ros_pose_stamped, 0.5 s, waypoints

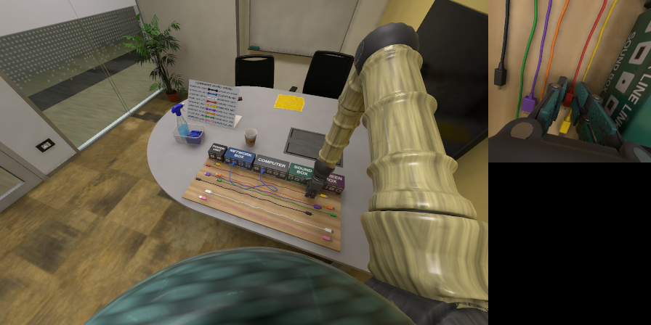R 593 -449 34, 0 0 -100, 89 -45 0, 20. Camera 128 -12 887, 65 -10 -75, -15 -99 0
pose: {position: {x: 0.5932, y: -0.4495, z: 0.0341}, orientation: {x: 0.853, y: 0.522, z: 0.001, w: 0.001}}
gripper: {position: 0.0202}

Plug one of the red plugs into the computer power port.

pose: {position: {x: 0.5934, y: -0.4506, z: 0.0334}, orientation: {x: 0.853, y: 0.522, z: 0.001, w: 0.001}}
gripper: {position: 0.0003}
